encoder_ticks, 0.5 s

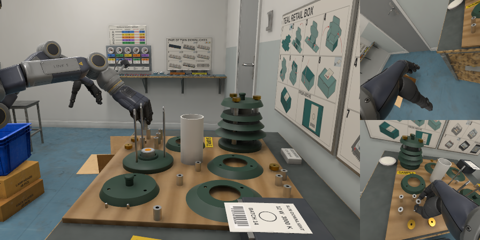R joints 97 -52 -100 85 -83 -64 86, 521 -45 94, 37 15 -92, 36 -93 0, 2, tips 15 34 124, 16 59 125, 7 44 66, -10 41 58, -21 39 53. L joints 18 9 1 119 11 -92 -14, 435 275 118, 0 0 -100, -100 0 0, 96, tips 15 12 123, 21 -106 124, 4 -106 125, -13 -107 122, -28 -104 102. Torso joints 588. Base. Camera 67 -813 321, 60 76 -25, 79 -62 0
3155,1453,913,3015,1107,1315,3023,2,15,34,124,16,59,125,7,44,66,-10,41,58,-21,39,53,2249,2148,2054,3397,2170,1004,1884,96,15,12,123,21,-106,124,4,-106,125,-13,-107,122,-28,-104,102,588,0,0,2048

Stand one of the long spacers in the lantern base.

3155,1457,911,3012,1109,1315,3028,0,16,45,121,18,49,122,7,45,62,-10,42,56,-21,40,51,2248,2144,2053,3395,2169,1010,1884,96,15,12,123,21,-106,124,4,-106,125,-13,-107,122,-28,-104,102,595,0,0,2048
